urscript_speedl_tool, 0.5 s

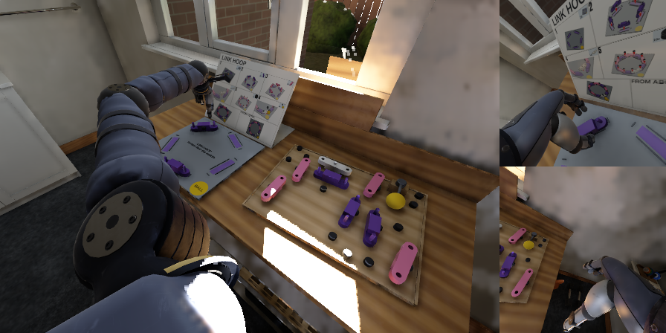R 427 219 90, 0 100 0, 83 0 56, 96, tips 15 -12 123, 21 106 124, 4 106 125, -13 107 122, -28 104 102. L -169 437 808, 0 100 1, 13 1 -99, 45, tips 15 -17 125, 24 -77 126, 7 -77 125, -10 -41 61, -22 -39 56. Head 56 43. Camera 1280, 0 68 73, 100 0 0

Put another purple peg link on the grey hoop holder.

speedl(in_tool([0.000, 0.000, 0.000, 0.00, 0.00, 0.00]), a=5) # right
rq_move(0) # right
set_thumb([0.000, 0.000, 0.000]) # right
set_index([0.000, 0.000, 0.000]) # right
set_middle([0.000, 0.000, 0.000]) # right
set_ring([0.000, 0.000, 0.000]) # right
set_little([0.000, 0.000, 0.000]) # right
speedl(in_tool([0.232, 0.133, -0.004, 0.00, 0.00, -0.30]), a=5) # left
rq_move(135) # left
set_thumb([0.000, 0.000, 0.000]) # left
set_index([0.000, 0.000, 0.000]) # left
set_middle([0.000, 0.000, 0.000]) # left
set_ring([0.000, 0.000, 0.006]) # left
set_little([0.000, 0.000, 0.004]) # left
set_head([0.00, 0.00])
